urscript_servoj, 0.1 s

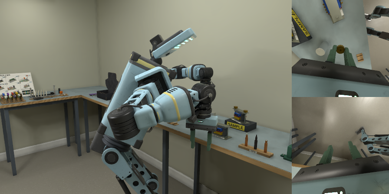R joints -41 61 82 135 91 -107 -45, 227 -503 171, 0 0 -100, -88 47 0, 49. L joints 118 38 -85 113 94 -95 164, 450 149 177, 0 0 -100, -100 1 0, 24. Torso joints 414. Base. Camera -37 -1332 541, 6 98 -20, 100 -7 -1
servoj([-0.7221, 1.0624, 1.4398, 2.3478, 1.5889, -1.8623, -0.7927]) # right
rq_move(140) # right
servoj([2.0548, 0.6715, -1.4906, 1.9687, 1.6338, -1.6528, 2.8611]) # left
rq_move(199) # left
set_torso([0.414])
set_base([0.000, 0.000, 0.0000])

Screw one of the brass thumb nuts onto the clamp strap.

servoj([-0.7218, 1.0602, 1.4409, 2.3492, 1.5891, -1.8628, -0.7936]) # right
servoj([2.0554, 0.6720, -1.4904, 1.9711, 1.6342, -1.6536, 2.8628]) # left
rq_move(255) # left
set_base([0.008, 0.001, -0.0881])
